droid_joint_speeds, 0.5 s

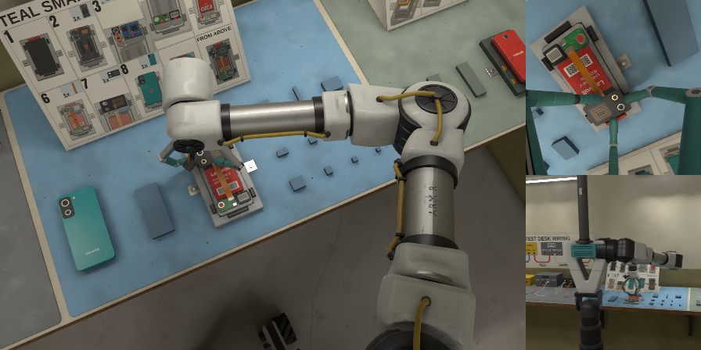R joints 71 42 -84 112 73 -88 40, 541 -141 0, 0 0 -100, 87 48 0, 42, tips 0 -27 167, 23 13 168, -24 14 167. Torso joints 360. Base. Camera 115 -80 993, 33 -14 -93, -42 -91 -1

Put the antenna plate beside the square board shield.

[0.00, 0.00, 0.00, -0.01, 0.00, 0.00, -0.01, 0.71, 0.000, -0.007, 0.014, 0.006, 0.004, 0.006, -0.008, 0.005, 0.014, 0.000, 0.000, 0.000, 0.000]
